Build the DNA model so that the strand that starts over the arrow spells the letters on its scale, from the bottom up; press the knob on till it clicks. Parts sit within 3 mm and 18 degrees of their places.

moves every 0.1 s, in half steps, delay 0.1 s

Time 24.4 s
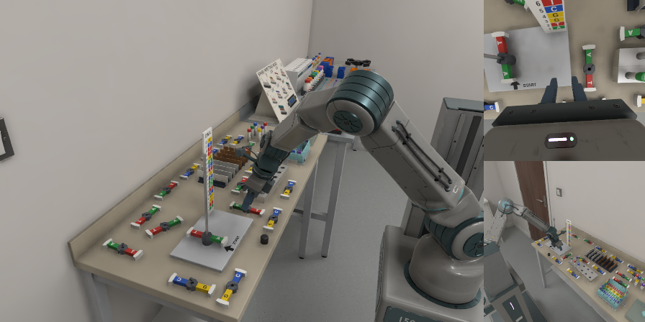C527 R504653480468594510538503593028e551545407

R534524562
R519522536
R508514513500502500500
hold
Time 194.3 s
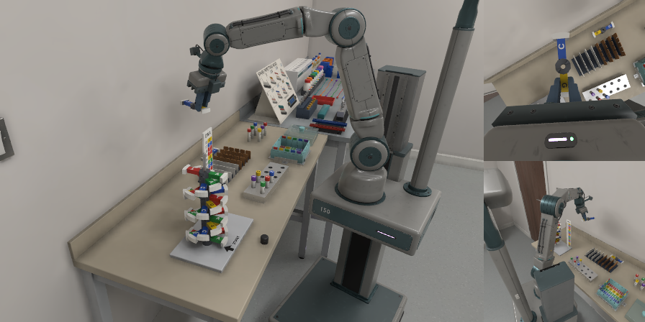C527 R465588516475594523566500575014e567523508

R514474391498448499500
R519478390500448500500
R522482391500450500500
R526488393500452500500e515496494
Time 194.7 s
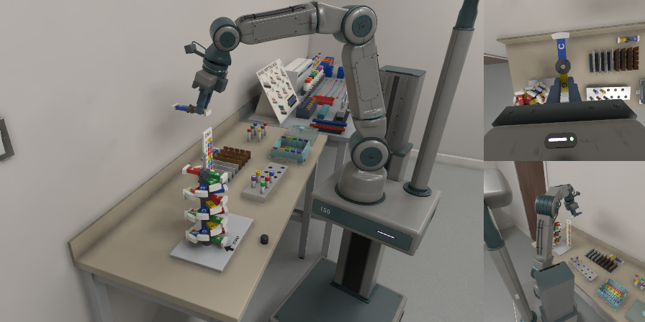C527 R468582493468594512533500594014e572521505

R530494394500452500500
R534500395498454499500
R539508393498456499500
R539524404500460500500
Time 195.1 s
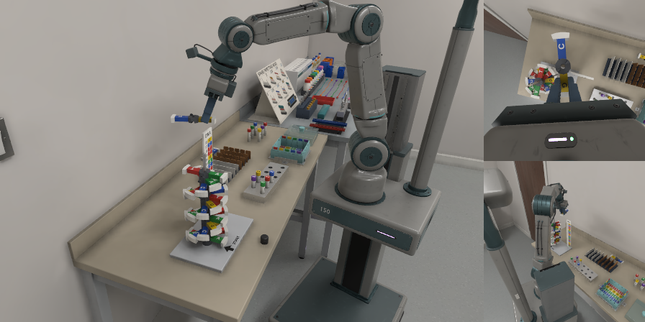C527 R474581470466594500499500600014e575520503

R537538417500466500500
R525540447500478500500
R513534475
R504522493
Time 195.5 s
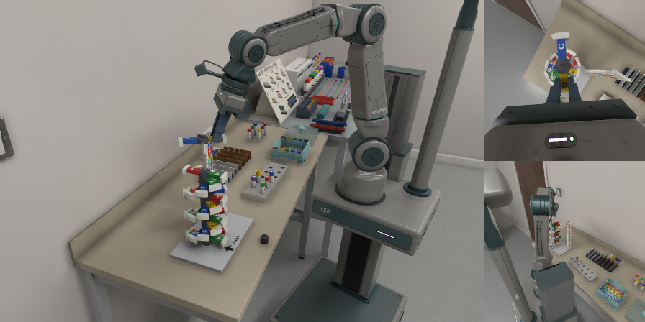C527 R481587453467594492475499597014e576520501

hold
hold
hold
hold
R502508501
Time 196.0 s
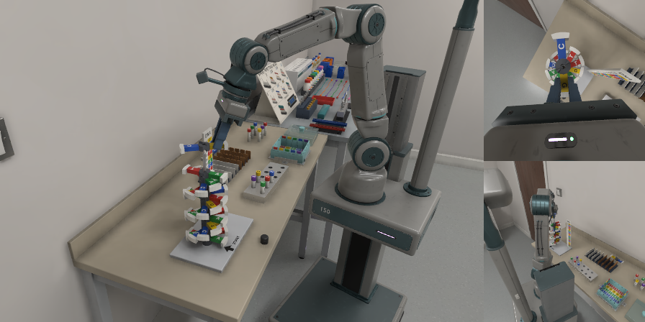C527 R482590452467594492474500597014e576520501

R502518501
R502524501
R500528500
R500544500
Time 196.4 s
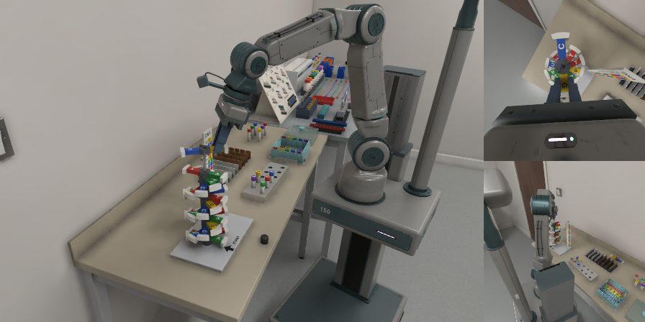C527 R482593452467594492474500597014e576520501

R502560501
R502554501
R503534499
R503516499501500498500
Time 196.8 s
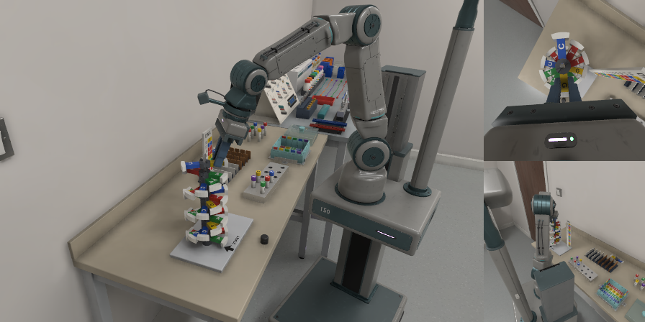C527 R482603452467594492474500597014e573521501

hold
hold
R502500501500500500514
hold
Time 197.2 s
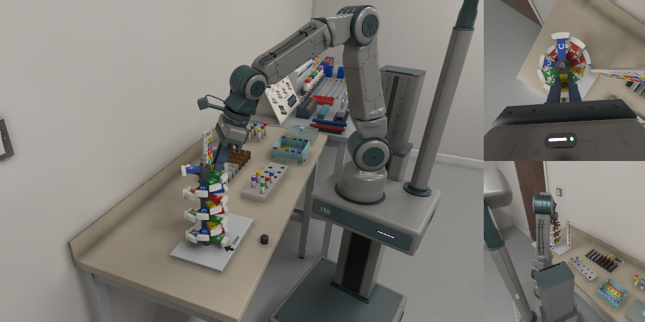C527 R482606452467594492474500597014e572521500

R500498500
hold
R500496500
R506484502
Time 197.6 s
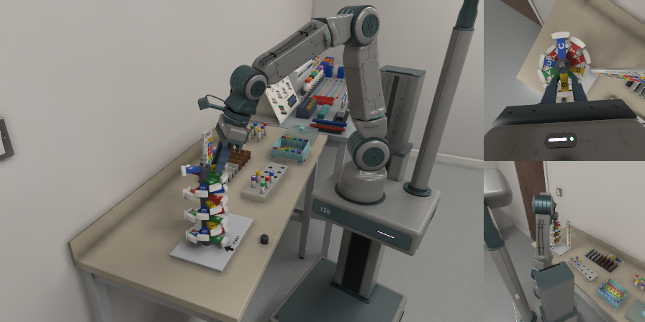C527 R482606452467594492474500597028e572521500

R511470506
R516468520
R521476539500498500500
R523492569500494500500
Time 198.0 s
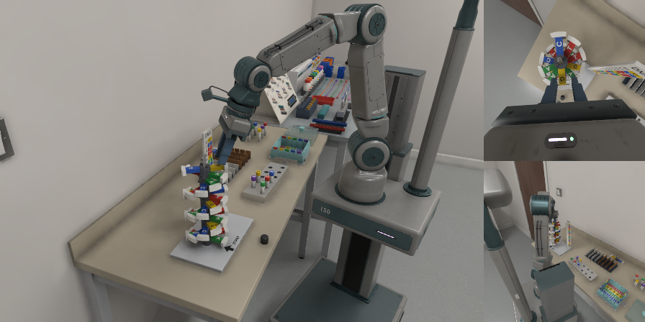C527 R485600455467594492474500597028e576520501

R523506594500490500500
R521516606501486498500
R516522607501482498500
R512524608500482500500
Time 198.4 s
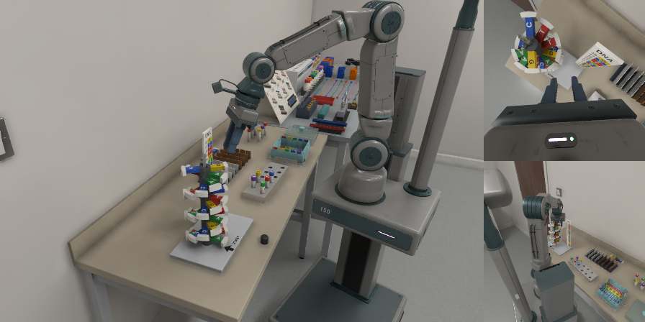C527 R489602474468594489466500594028e587518502

R509526609500482500500
R507526608500480500500
R503528607500480500500
R502530606502480501500
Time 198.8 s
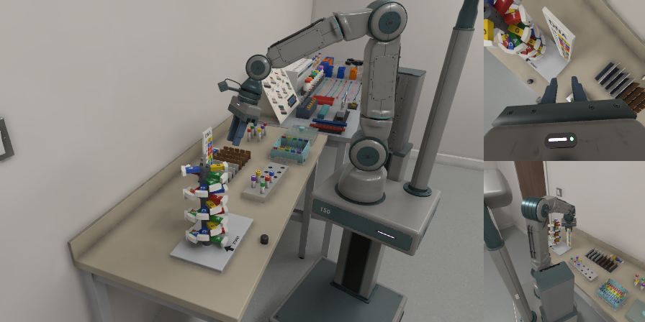C527 R491607497470594484454500589028e590518504

R500532606502478501500
R498530605500478500500
R493532606500478500500
R491534605503478499500e453512551
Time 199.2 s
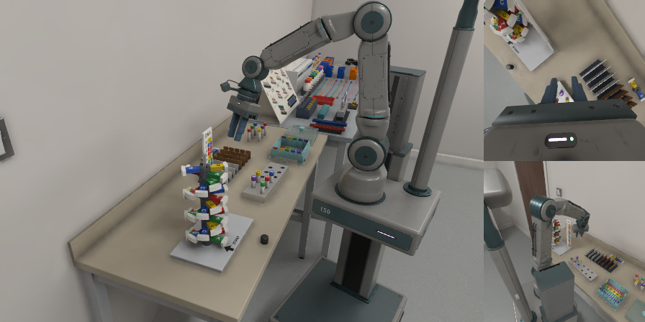C527 R491614519473594479441501581028e584519509

R489534606502478501500
R489534606500480500500
R486534603500480500500
R482536602500478500500
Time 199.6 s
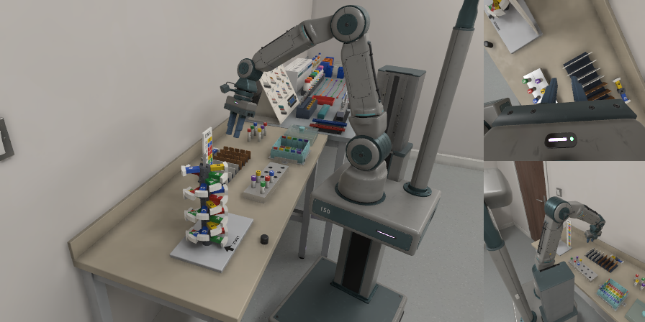C527 R489621541476594475429501570028e574522521

R479538603500478500500
R478540602502480501500
R476540600502482501500
R473540597500482500500
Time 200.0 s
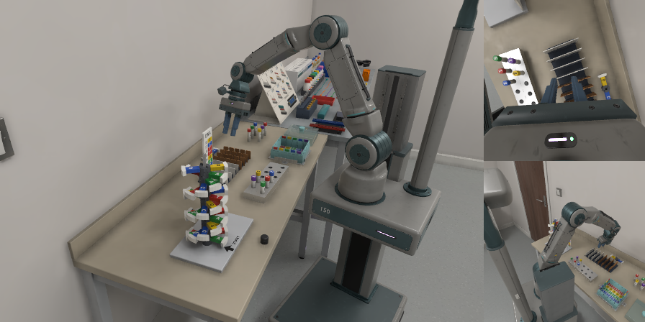C527 R485629563480594472419501558028e563530536

R469544597500480500500
R468548595502482501500
R464550591502484501500
R462554586499484502500
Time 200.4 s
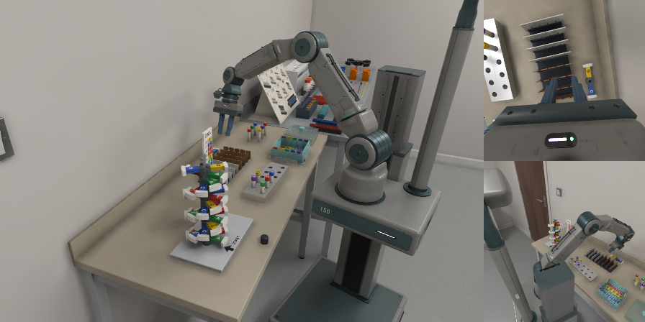C527 R479638583484594469412501547028e552544551

R459560581499486502500
R460564567502490501500
R463562546502496501500
R471550530
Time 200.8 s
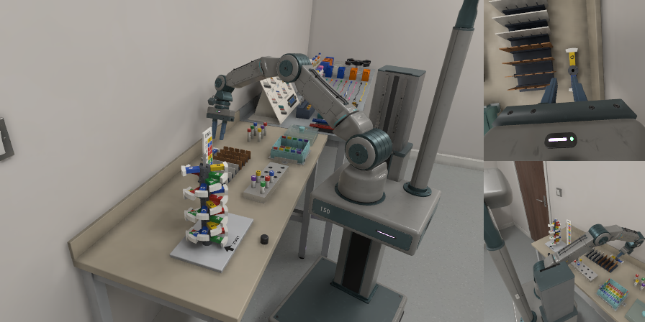C527 R470651599487594468408500538028e542564564

R480536521
R490518509
hold
R500500500
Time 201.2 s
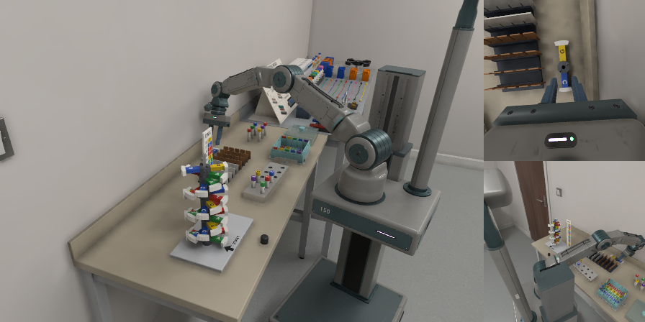C527 R467658603487594468408500539028e538574568

hold
R500502500
R500510500
R500522500
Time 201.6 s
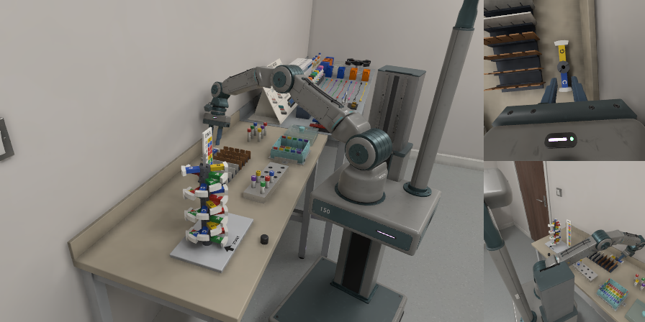C527 R467658603486594468408500539028e538574568

R500538500
R501544498
R501534498
R500520500
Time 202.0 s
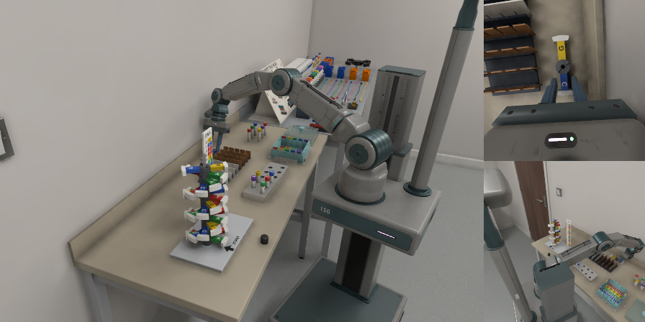C527 R467666603486594468408500539028e537577569

hold
hold
R500500500500500500472
hold
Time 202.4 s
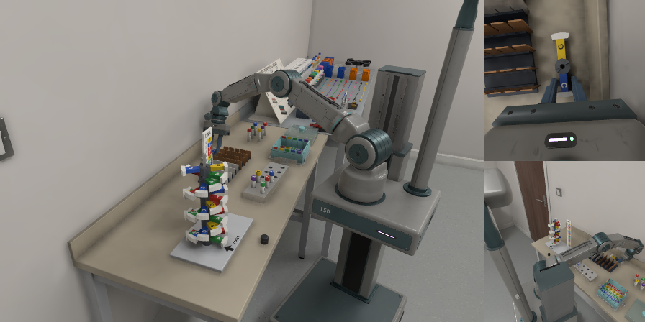C527 R467667603486594468408500539028e537579569

hold
hold
R503498499
R503484497
R506468494
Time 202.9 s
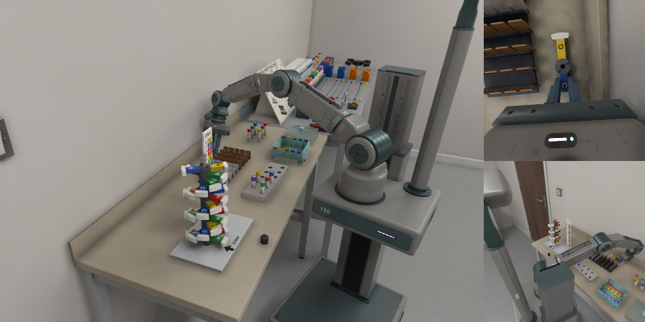C527 R467667603487594468408500539014e537579569

R508450488
R511436480
R509420467500502500500
R505412453500504500500
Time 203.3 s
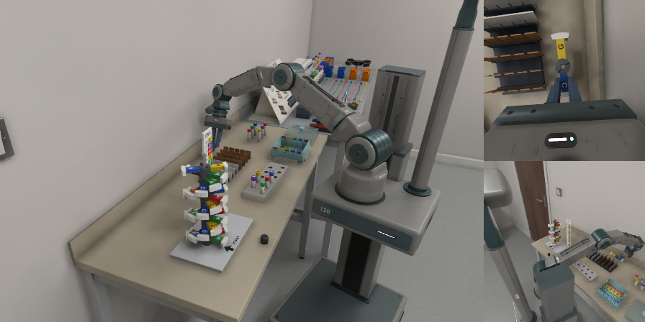C527 R469658601486594468408500539014e539571567

R500410439500506500500
R496414431498506499500
R494418426498508499500
R493422422500508500500
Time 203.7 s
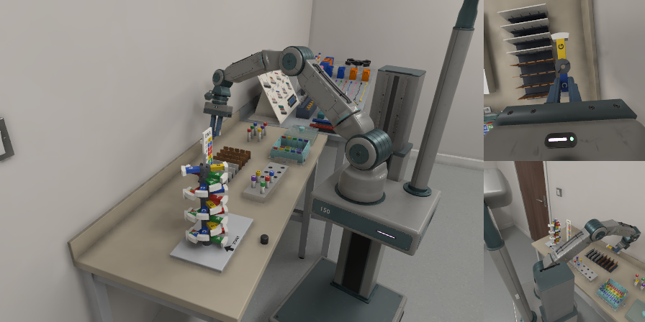C527 R469639589485594469409500543014e544555558

R493426417500508500500
R493428415498510499500
R493432415498510499500
R496434414500510500500
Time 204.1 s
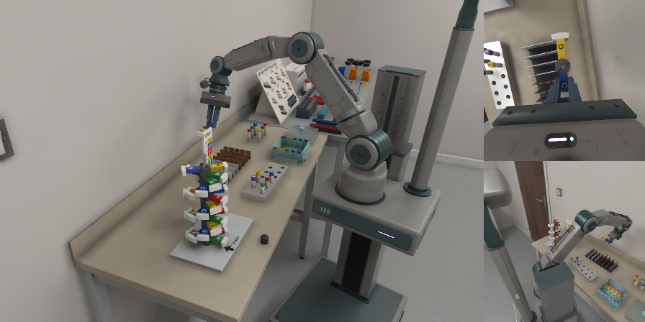C527 R467624572483594470413500549014e549542546

R495436410500510500500
R497436410500510500500
R498440408499508497500
R500442407498508499500
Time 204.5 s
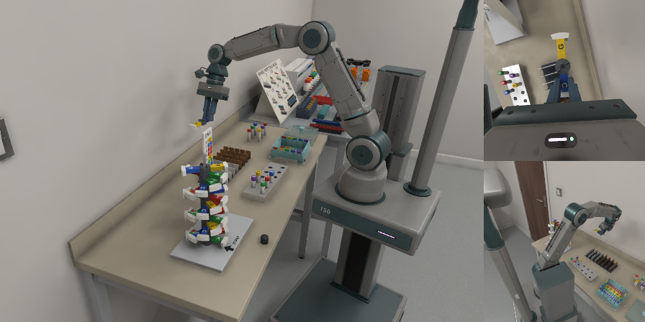C527 R466610553481594471417500555014e554533534

R501446405500508500500
R503446406500510500500
R503448404500508500500
R504452402500506500500
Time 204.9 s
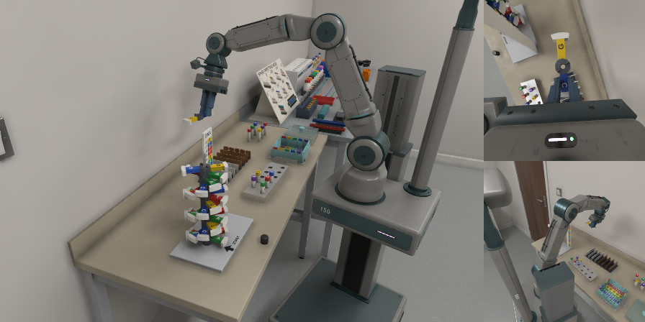C527 R466598533479594473420500560014e560527523

R507454399500504500500
R509458400
R512460398
R514464397498500499500
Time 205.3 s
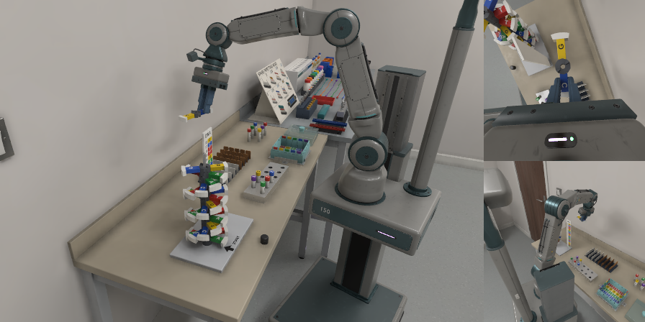C527 R467589512478594474422500563014e566523514

R515468395
R517472396
R519478395
R524484394
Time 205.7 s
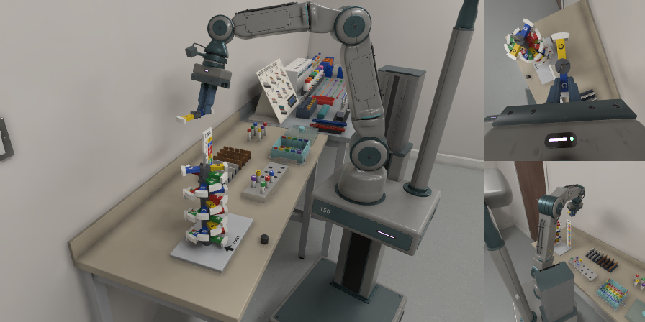C527 R470582490479594473422501563014e570522508

R526494395
R527504397
R527524403
R526540418
